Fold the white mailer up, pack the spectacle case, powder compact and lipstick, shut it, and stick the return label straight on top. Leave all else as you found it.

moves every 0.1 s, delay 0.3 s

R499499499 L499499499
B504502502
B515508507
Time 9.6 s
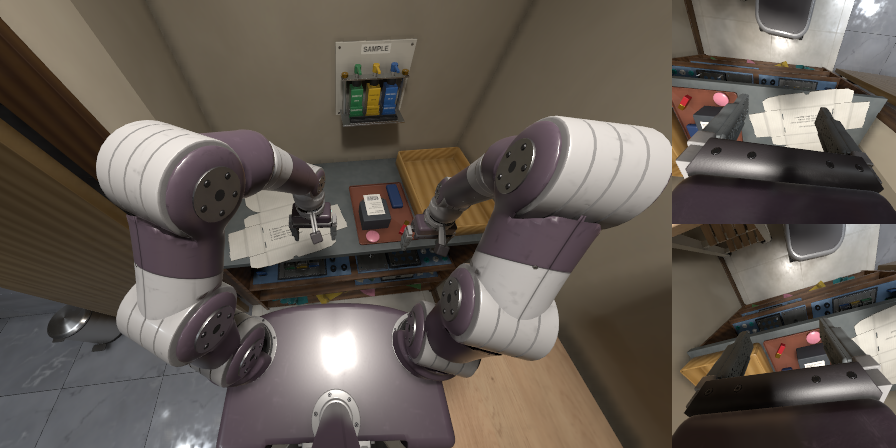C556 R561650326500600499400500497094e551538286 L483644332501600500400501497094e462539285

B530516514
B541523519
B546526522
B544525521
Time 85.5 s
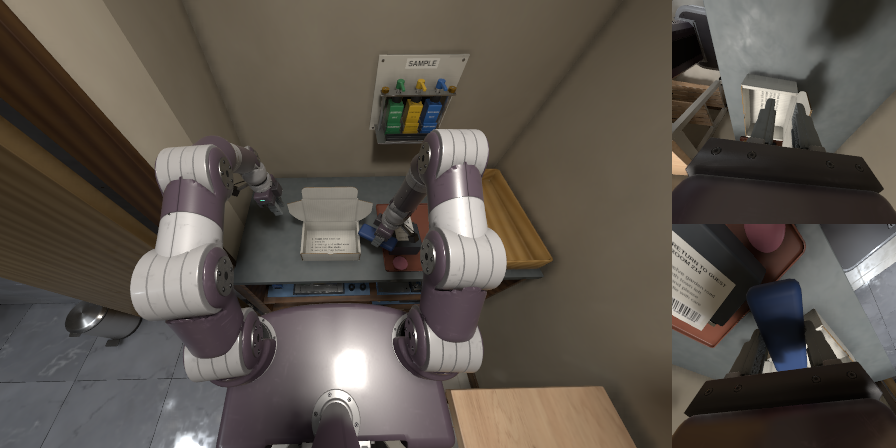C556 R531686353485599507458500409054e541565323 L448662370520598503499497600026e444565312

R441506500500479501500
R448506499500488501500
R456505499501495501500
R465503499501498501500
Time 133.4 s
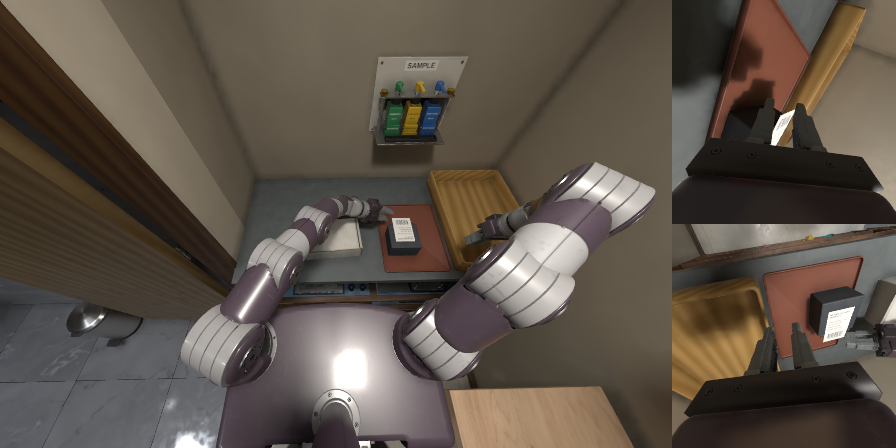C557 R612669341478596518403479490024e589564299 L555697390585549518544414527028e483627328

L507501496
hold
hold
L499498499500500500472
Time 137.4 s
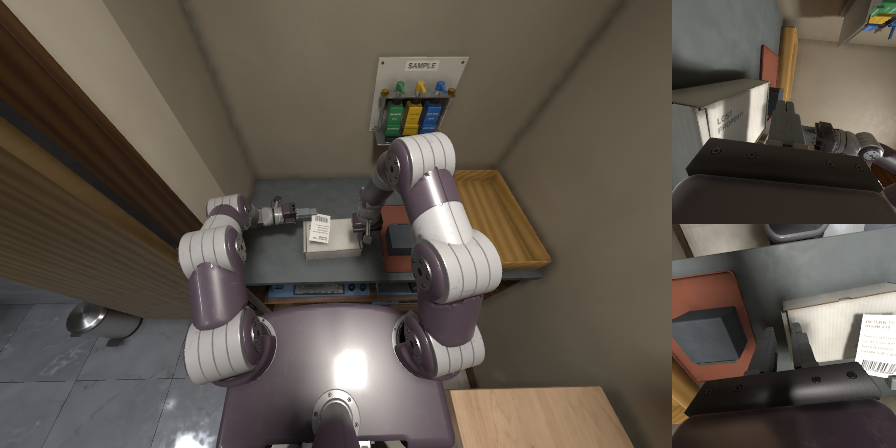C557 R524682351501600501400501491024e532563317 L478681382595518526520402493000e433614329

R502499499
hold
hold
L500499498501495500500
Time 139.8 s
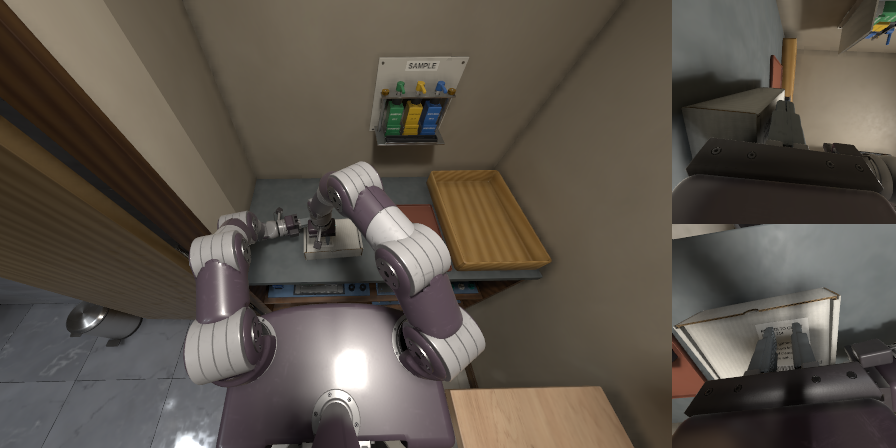C557 R486699354500600500400500491024e508584321 L478695382593512535517402488000e433629327

hold
hold
L501498499500500500512
L501497499
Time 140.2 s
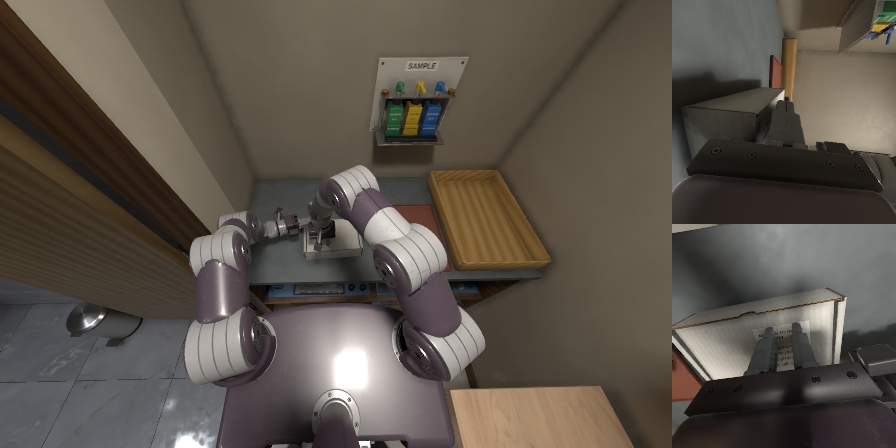C556 R486700355500600501400500491024e507585322 L478695383593511535517402488000e433629328

hold
L501498501
L500498506
L500498512
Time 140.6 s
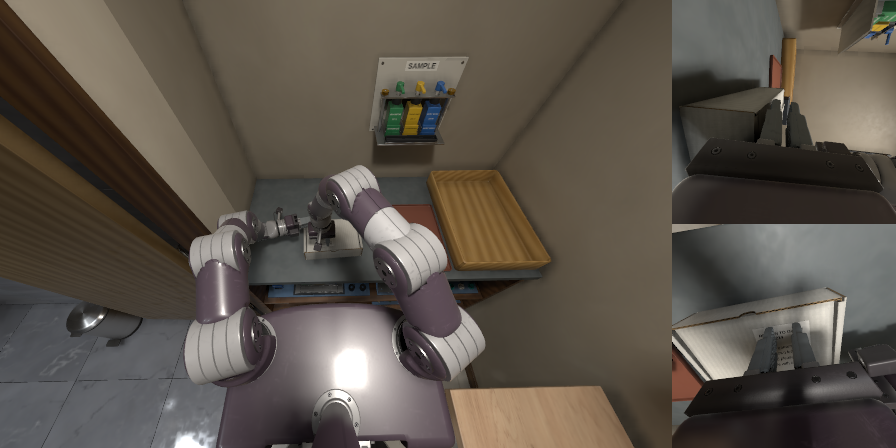C556 R486700355500600501400500491024e507585322 L478695382593511535517402488012e433629328

L499498518
L498495521500498500500
L493482511500489500500
L487470497501479500500
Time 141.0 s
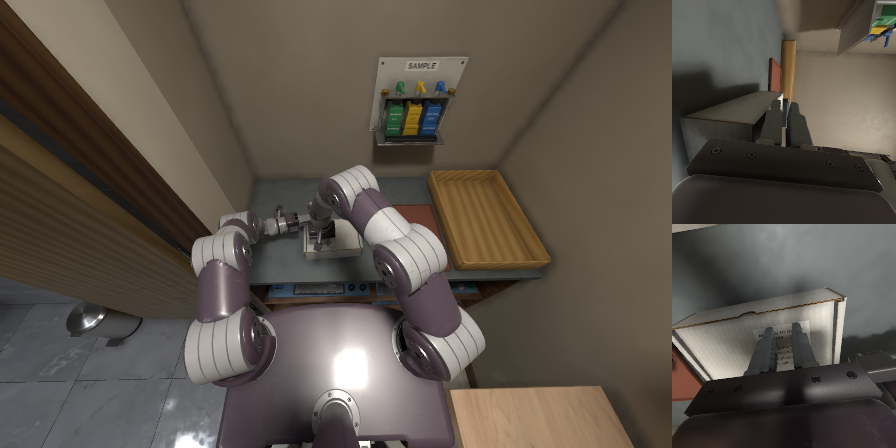C556 R486700355500600501400500491024e507585322 L478694387593511535516402488012e434631329

L474472482500472500500
L462481474500469500540
L459488473500469500540
L462491476500472500540
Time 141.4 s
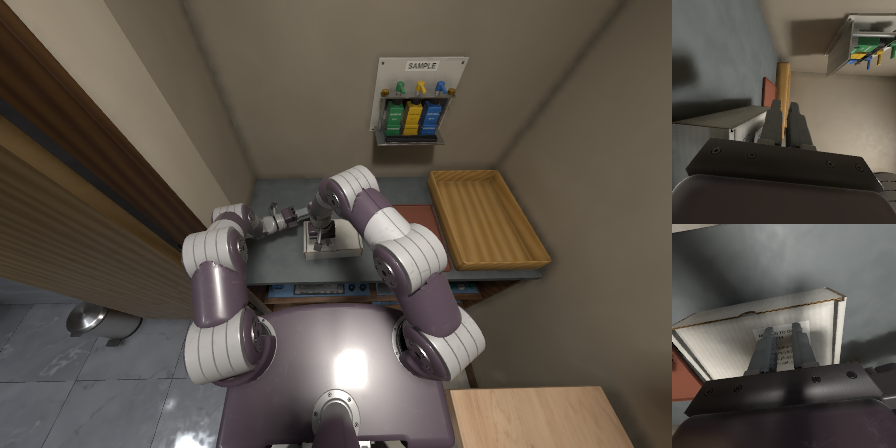C556 R486700355500600501400500491024e507585322 L471685387581511558519402492012e432615326

L468492479500477500540
L474493483500481500540
L485496490501488500500
hold
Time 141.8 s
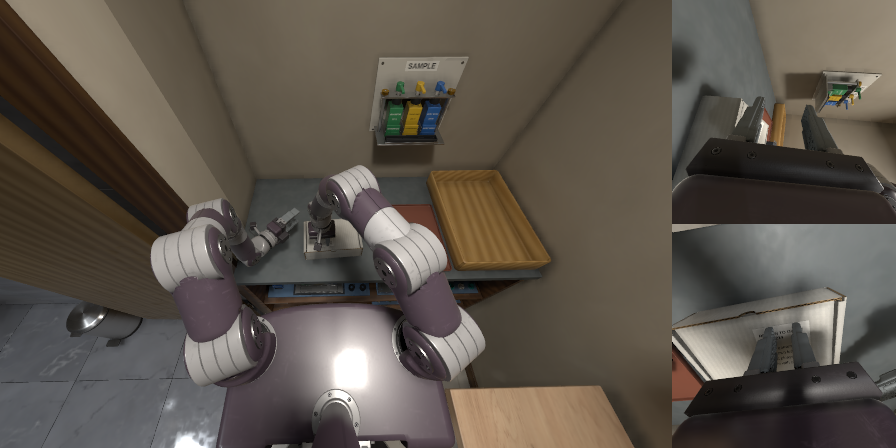C556 R486700356500600501400500491024e507585322 L454681377550512585521402501083e429605318

hold
L501499499
R501504498
R501498500
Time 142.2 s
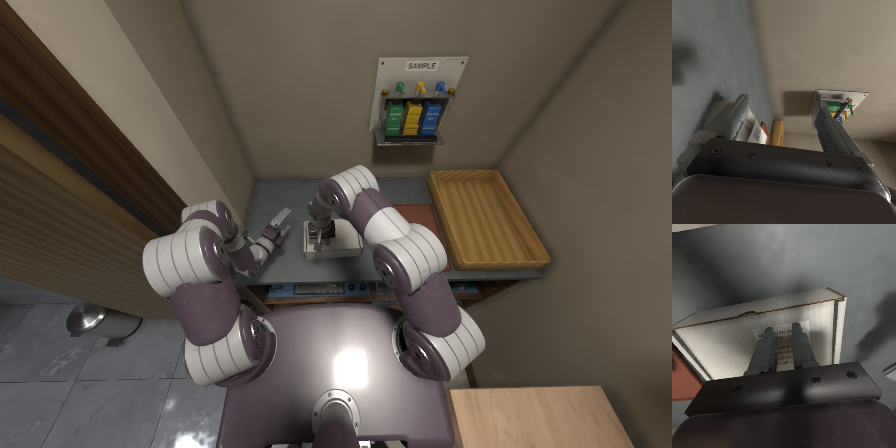C556 R486700355500600501400500491024e507585322 L450680374541511590521402503093e429605317

R501493503
R500492513
R499496520
R500504514
R501509505
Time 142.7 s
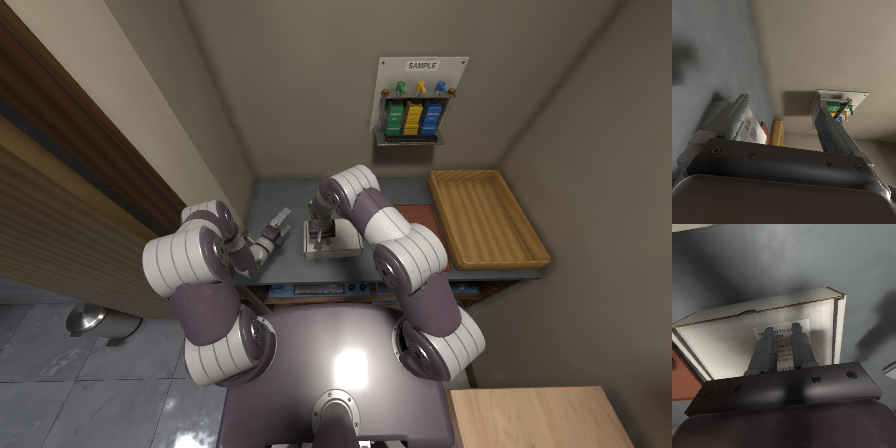C557 R486699356500600500400500491024e508585322 L451680374541511590521402503093e429604316

R501507499
R501503499
R501498500
R501493504
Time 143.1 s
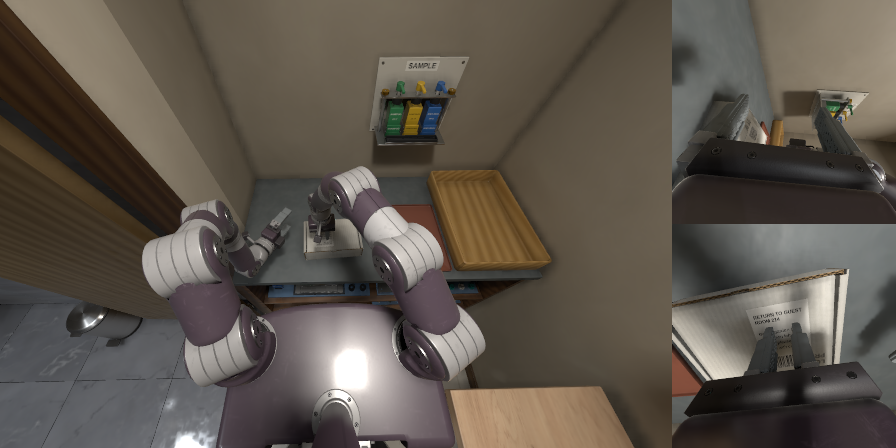C556 R485700362500600500400500491024e508589324 L450680374541511590521402503093e429604316

R500492513
R499497519
R500504514
R500508505
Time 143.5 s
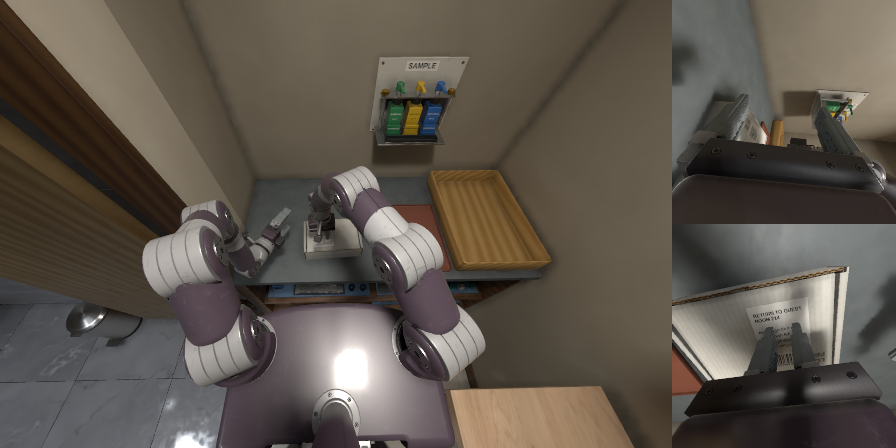C557 R486698363500600500400500491024e509588325 L451680374541511590521402503093e429604316

R500506500
R501503499
R501498500
R501493504
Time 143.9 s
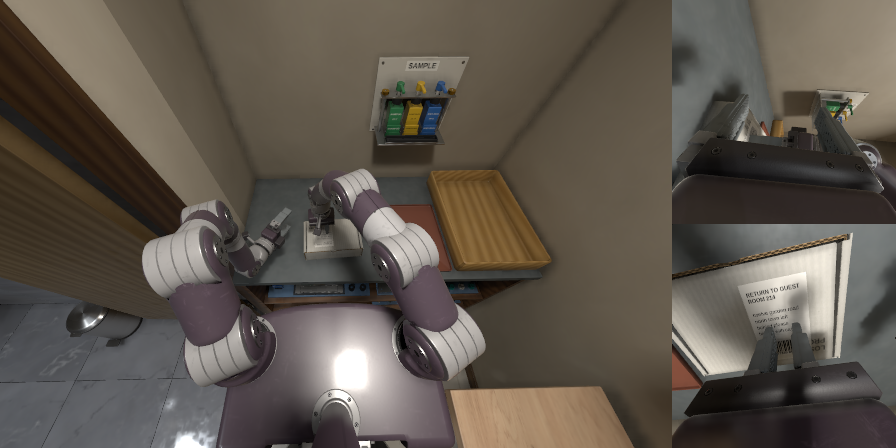C556 R485700369500600500400500491024e509592327 L450680374541511590521402503093e429604316

R500492514
R500497519
R500504513
R500508505
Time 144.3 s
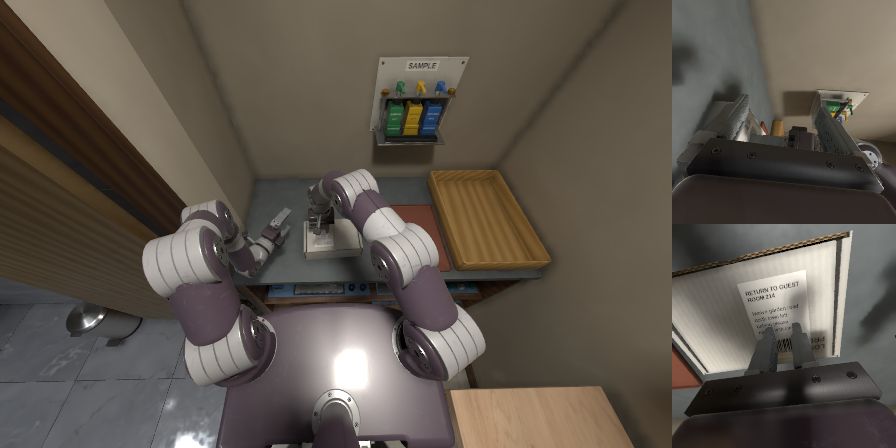C557 R485698370500600500400500491024e510593327 L451680374541511590521402503093e429604316

R500506500
R501504498
R501504499
hold
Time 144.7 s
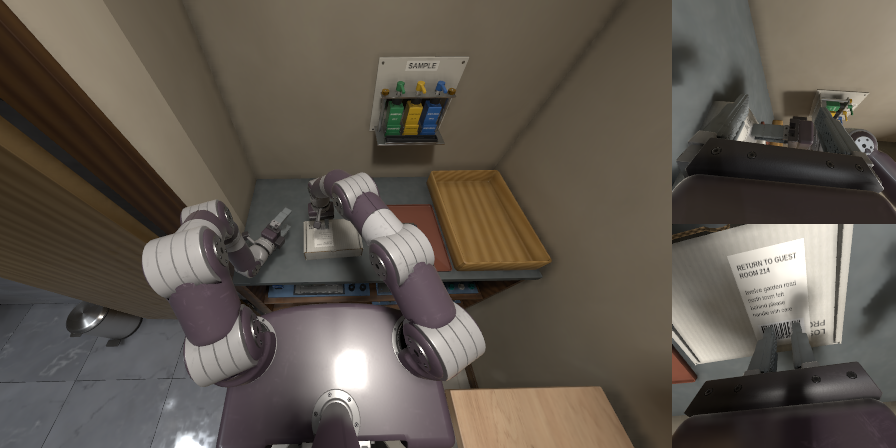C556 R484700376500600500400500491024e509597329 L450680374541511590521402503093e429604316

hold
R504487497
R510471495499500500540
R524464489500500500540
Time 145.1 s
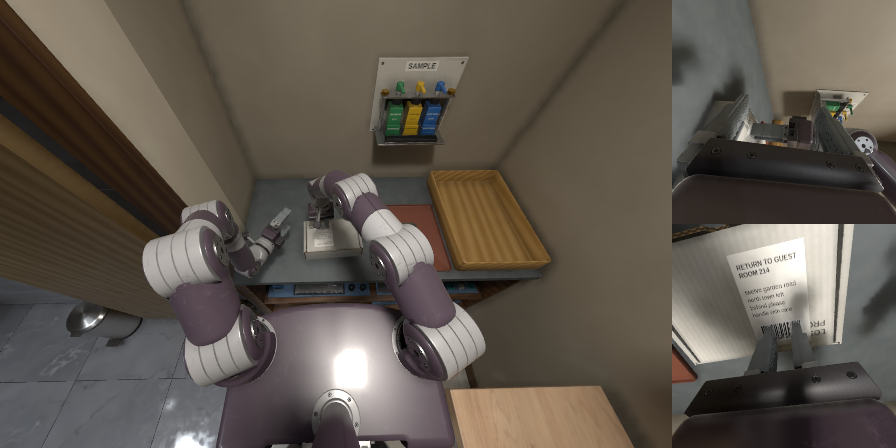C556 R484700376500600501400500491024e509597330 L450680374541511590521402503093e429605317

R539468481500500500540
R547473477500500500540
R549477478499500500530
R548480479
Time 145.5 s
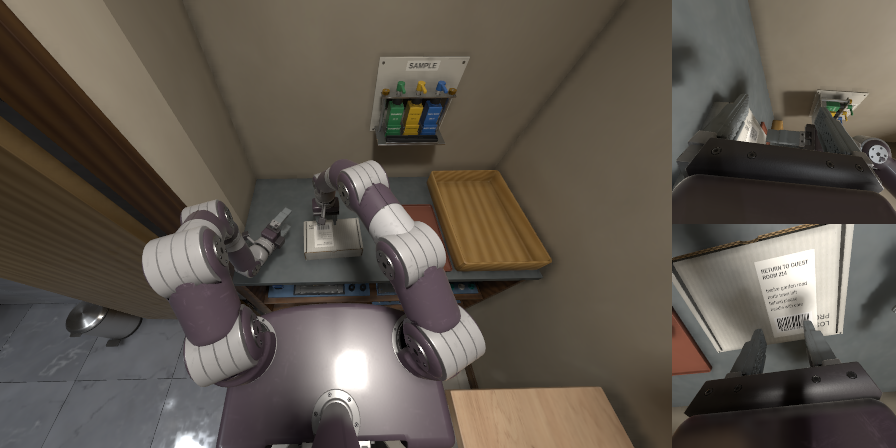C557 R494687371500600501400500491064e516582325 L451680373541511590521402503093e429604316

R547481479
R544482479
R540483481
R535485483
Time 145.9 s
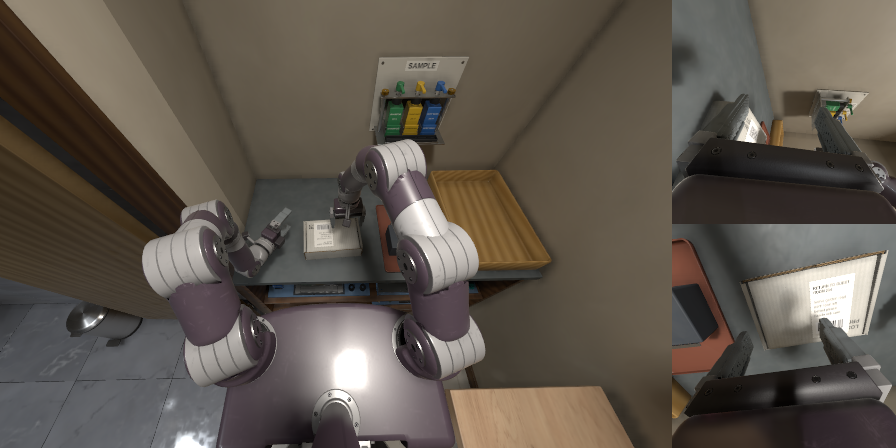C557 R513679363499600500400499491094e527568321 L450680374541511590521402503093e428604316

R529488486
R517493491
hold
hold
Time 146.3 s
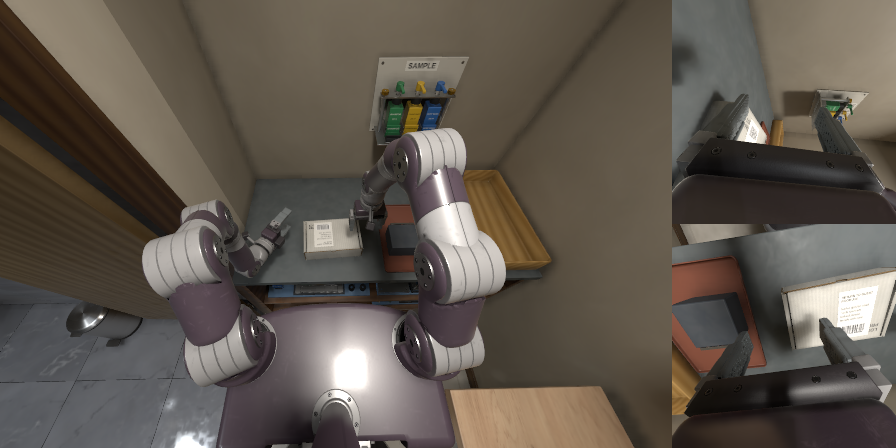C556 R528673357499600500400499491094e536560316 L450680374541511590521402503093e428604316

hold
hold
R501499499
hold
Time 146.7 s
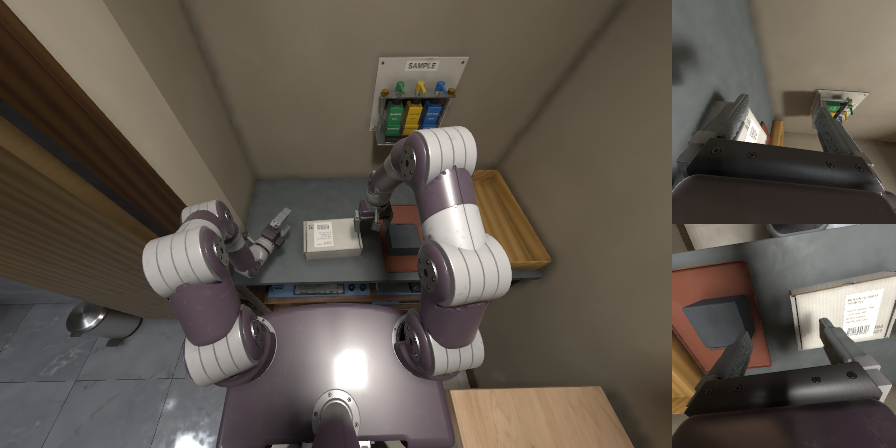C557 R529672356500600500400500491094e537559315 L450680374541511590521402503093e429604316

hold
hold
hold
hold
